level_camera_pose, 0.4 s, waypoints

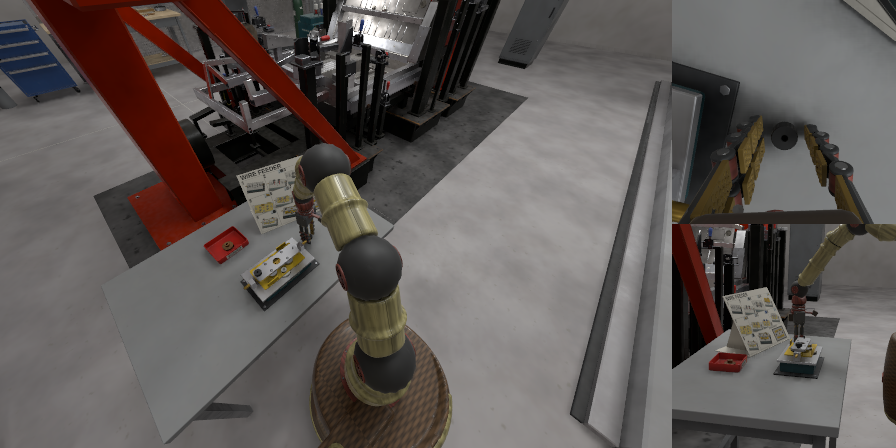R -127 896 661, 0 100 0, 42 0 91, 46. Base. Camera 924, 0 77 63, 100 0 0
R468724415500600500542500591046 B500500500

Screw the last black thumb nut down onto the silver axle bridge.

R468724415500600500542500591019
